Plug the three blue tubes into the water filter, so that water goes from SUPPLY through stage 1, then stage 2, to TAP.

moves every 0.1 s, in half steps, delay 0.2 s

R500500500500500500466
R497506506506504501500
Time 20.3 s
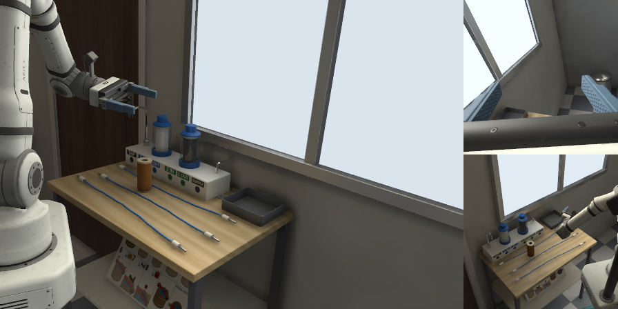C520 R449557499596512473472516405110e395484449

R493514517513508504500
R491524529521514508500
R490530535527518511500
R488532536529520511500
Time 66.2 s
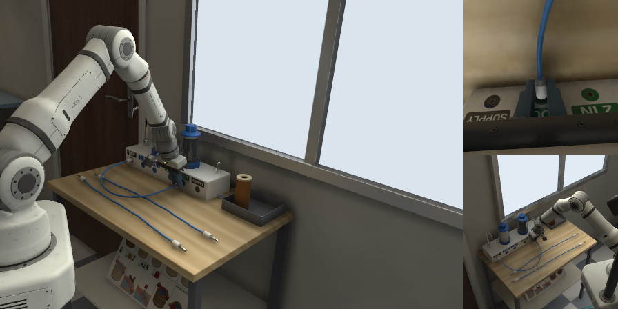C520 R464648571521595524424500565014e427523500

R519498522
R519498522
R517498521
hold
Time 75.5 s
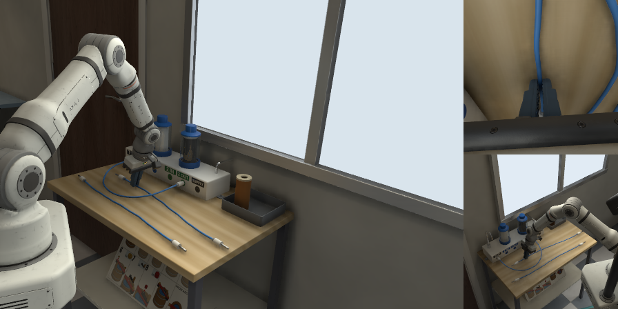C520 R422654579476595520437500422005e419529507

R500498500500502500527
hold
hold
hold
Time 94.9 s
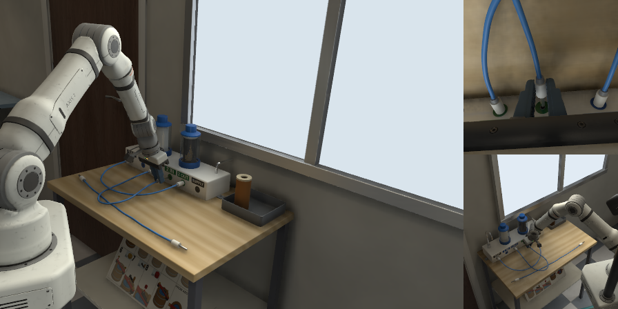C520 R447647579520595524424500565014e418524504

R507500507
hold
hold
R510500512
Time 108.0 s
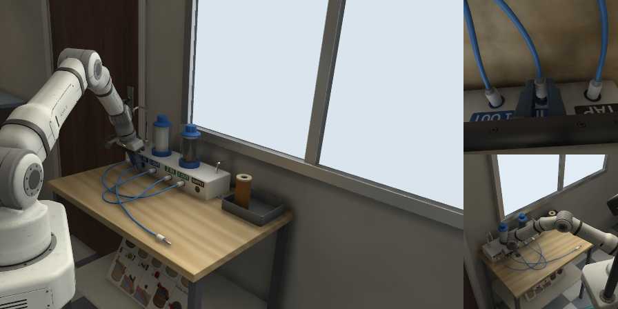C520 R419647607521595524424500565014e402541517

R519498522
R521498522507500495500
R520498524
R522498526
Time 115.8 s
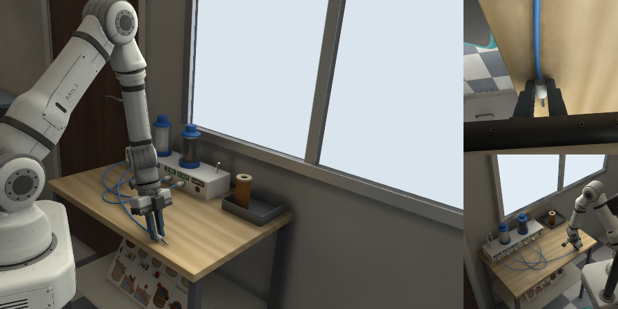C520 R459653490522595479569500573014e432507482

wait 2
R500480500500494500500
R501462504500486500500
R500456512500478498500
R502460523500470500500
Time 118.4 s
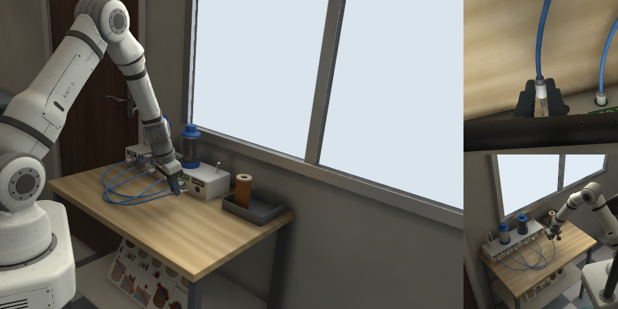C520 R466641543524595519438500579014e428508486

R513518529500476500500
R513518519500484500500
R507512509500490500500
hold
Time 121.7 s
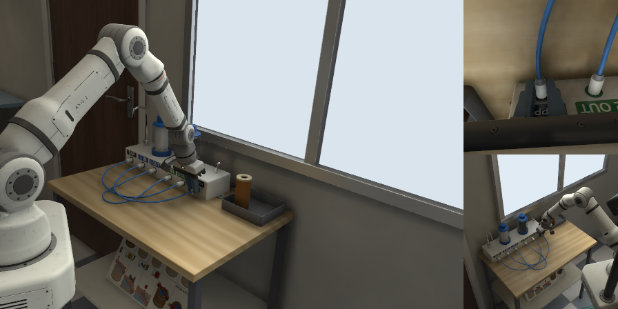C520 R479647560519596522424500565014e436522494

R517498519
hold
R519498522
hold
hold
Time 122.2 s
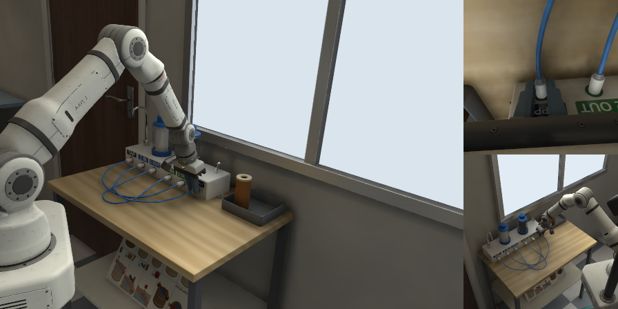C520 R479647560519596521424500565014e437522495

R512498514
R505498507
R502498502
R496498497
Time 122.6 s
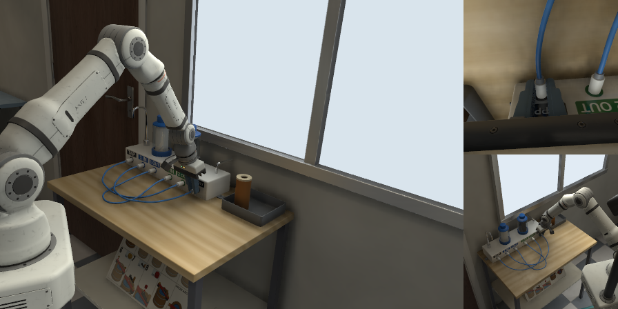C520 R479647560519596521424500565014e436522494

hold
hold
R498498498500500500518
hold
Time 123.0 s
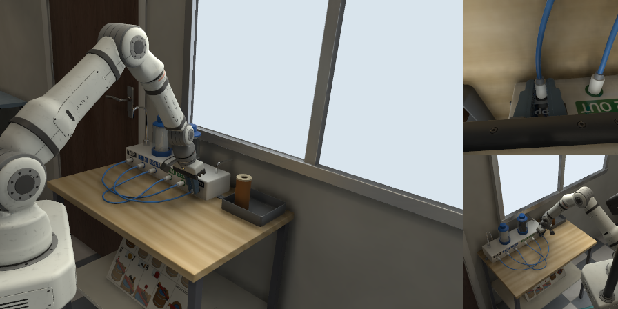C520 R479647560520595523424500565014e436521494

hold
R500498500
hold
hold
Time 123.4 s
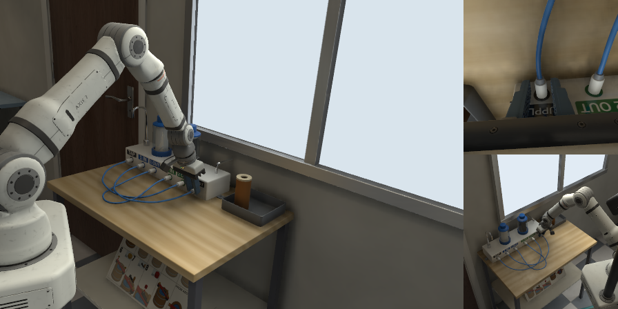C520 R479647560520595523424500565032e436521494

hold
R498472489500500500540
R502442476500500498540
R522426457502500498540
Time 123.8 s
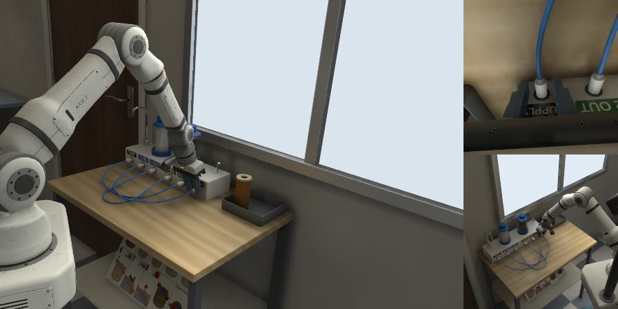C520 R479645559520595523424500565032e435519493

R542428444502500498537
R563434442
R574438446
R584442458502500498500
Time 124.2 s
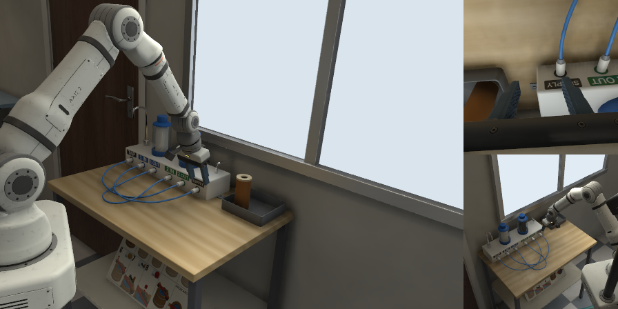C520 R485631550521594525424500565061e435511484

R591444469
R591452479500500498500
R588464487500500498500
R568496494500500498500
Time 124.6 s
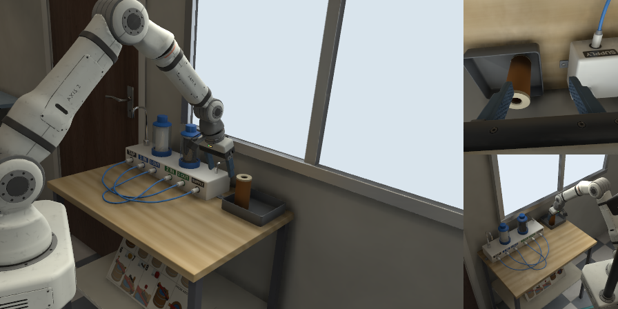C520 R506618542522594526424500565076e442507473

R545522500
R520522503500500498500
hold
R498498500
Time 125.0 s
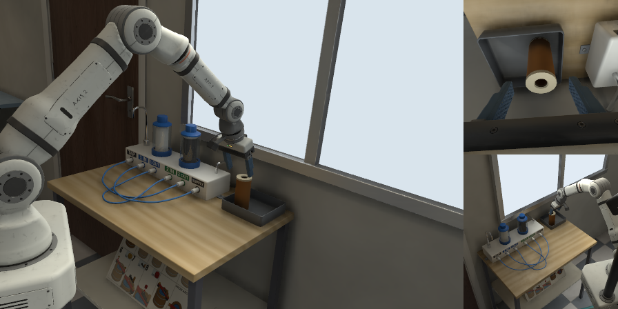C520 R517619542523594526424500565076e448511474

hold
R502504500
R507524509
R513546519
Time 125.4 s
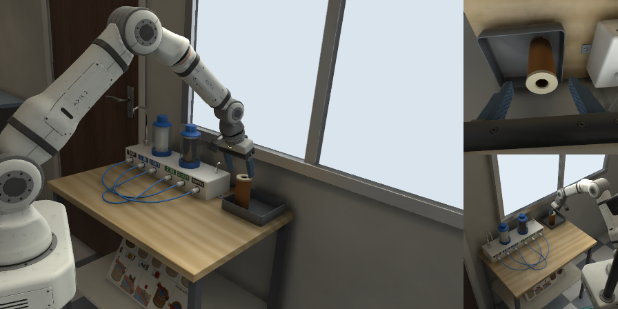C520 R517619542523594527424500565076e448511474

R517562521
R515560519
R512548514502500500500
R508534510
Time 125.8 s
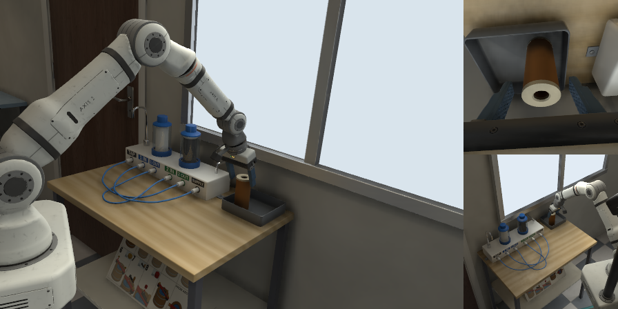C520 R520631546523594527424500565076e453520479

R505518505
hold
hold
R500498500500500500470
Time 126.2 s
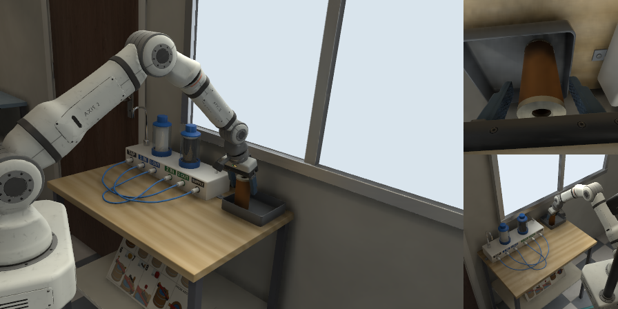C520 R521636547523594527424500565076e455523481

hold
hold
hold
hold
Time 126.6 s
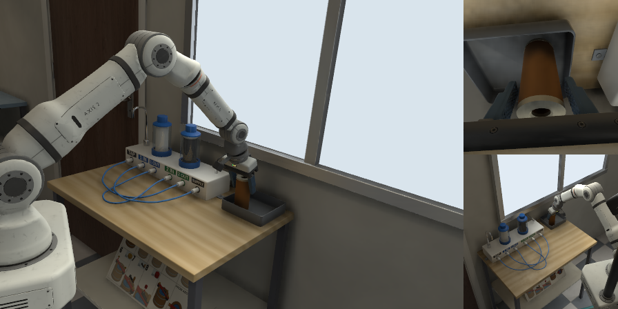C520 R521636547523594527424500565055e455523481

hold
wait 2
R498478500
R496454499
R488434500
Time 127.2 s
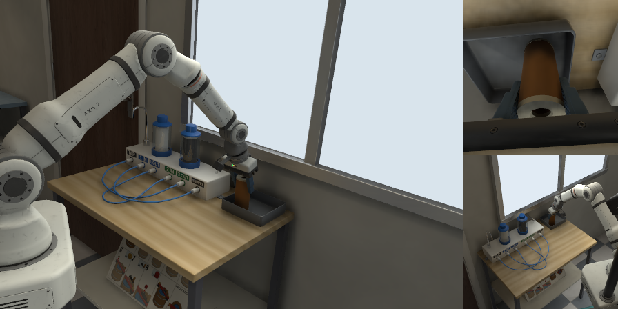C520 R521636547523594527424500565048e454523481

R475428502
R450432508
R425444513
R406464516
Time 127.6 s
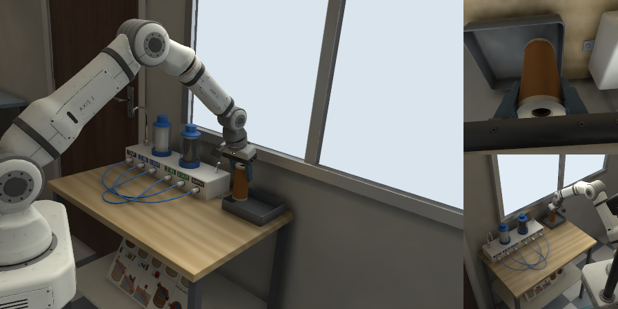C520 R519624547523594527424500565048e450516478

R400482517
R395492518
R393496518
R395496520
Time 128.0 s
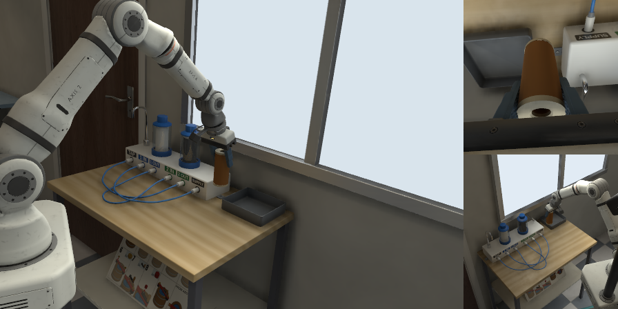C520 R497615551523594527424500565048e435505476

R396496525
R397496531
R399498533
R402496538
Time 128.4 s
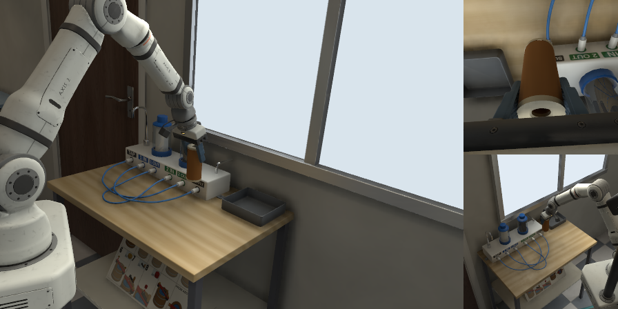C520 R474614555523593527424500565048e423500477

R401498542
R403498546
R405504546
R409518543
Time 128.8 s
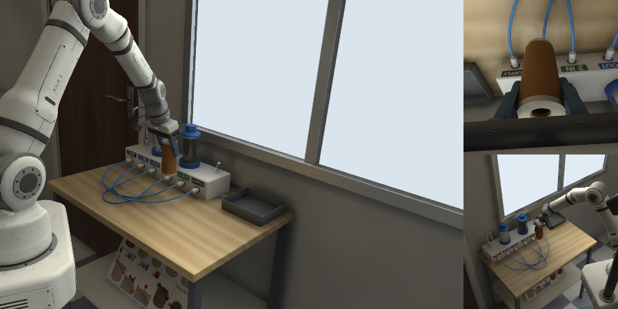C520 R455614562523594527424500565048e416500479

R418536540
R447560527
R478576510
R498574502
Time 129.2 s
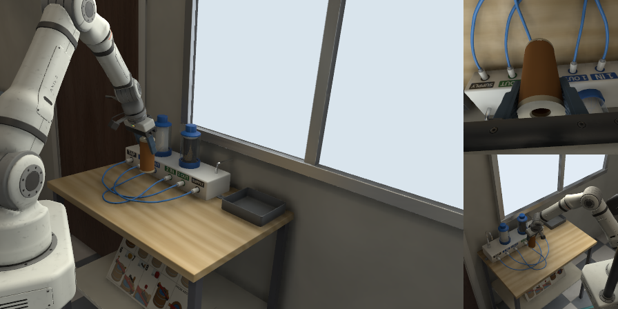C520 R433620572523594527424501565048e407505489

R500562500
R500544498
R500530498
R500514498
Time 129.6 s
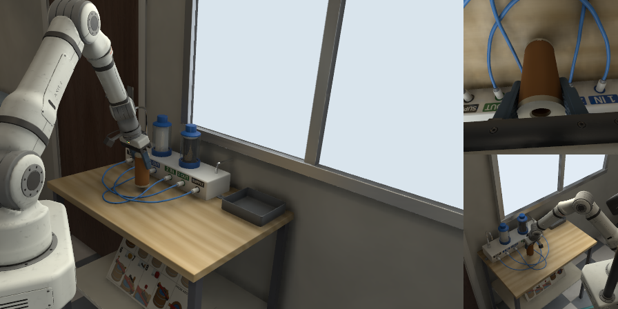C520 R432635573523594527424500565048e408512496

hold
hold
R500504500500500502528
hold
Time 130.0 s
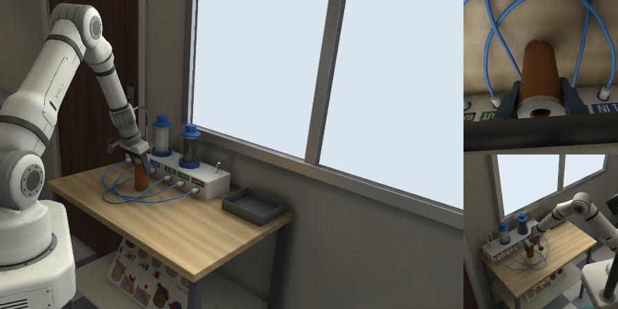C520 R432637573523593527424500565048e408512497

hold
hold
hold
hold
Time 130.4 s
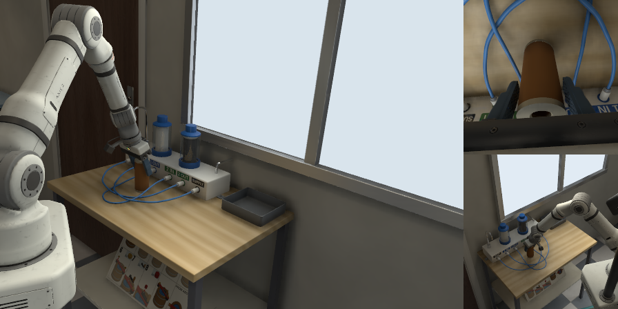C520 R432638573523594527424500565068e408513497

hold
hold
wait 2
R493472493
R487444483
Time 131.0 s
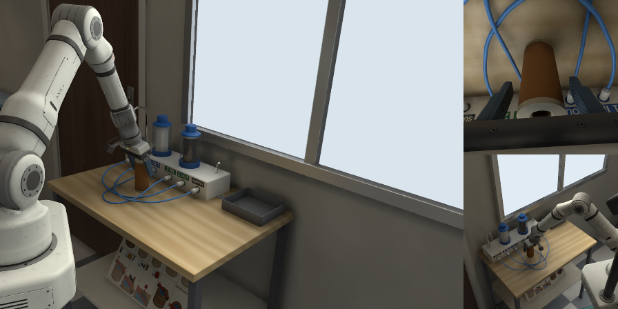C520 R432637573522594527424500565076e408513497

R478420474
R473412469
R462418459
R456432450
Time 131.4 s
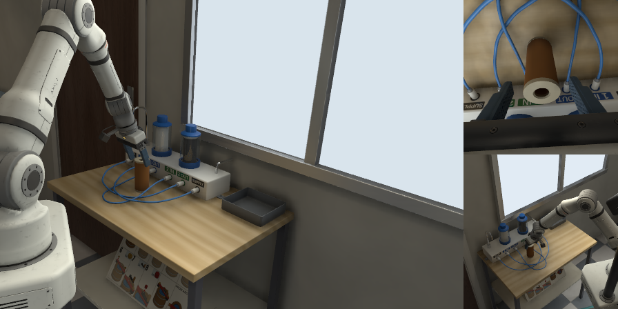C520 R428622568522594527424500565076e405502486

R458448452
R466464462
R483482481
R495496495500500500500
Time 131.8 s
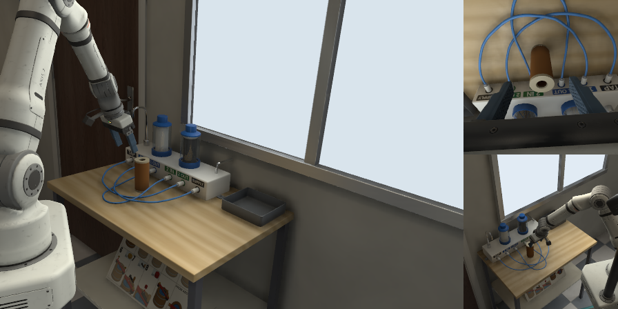C520 R419610558523594527424500565076e400494473

hold
hold
hold
hold
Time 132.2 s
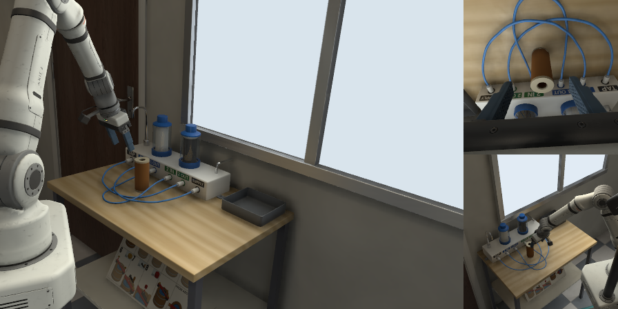C520 R419610557523594527424500565076e400493472

hold
hold
hold
hold
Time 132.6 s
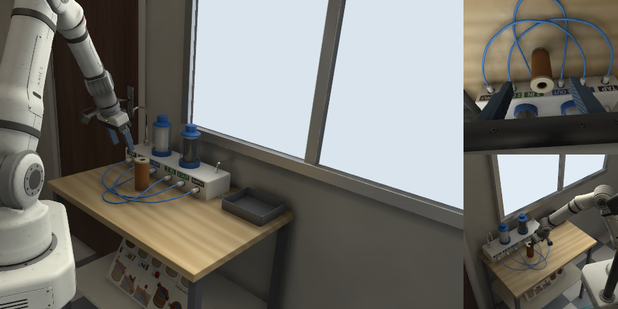C520 R419610557523594527424500565076e400493472

hold
hold
hold
hold
